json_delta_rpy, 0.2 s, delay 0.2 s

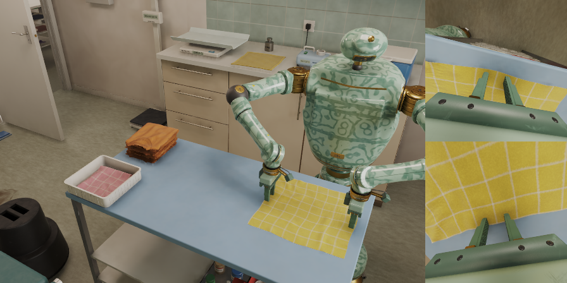R 478 -188 17, 0 0 -100, 100 -5 0, 35. L 476 141 17, 0 -1 -100, 100 1 -1, 34. Base. Camera 1611 196 1001, -74 -42 -52, -49 87 -2

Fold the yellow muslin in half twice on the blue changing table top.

{"right": {"position": {"x": 0.4, "y": 0.0, "z": -3.0}}, "left": {"position": {"x": 0.4, "y": 0.0, "z": -3.0}}}
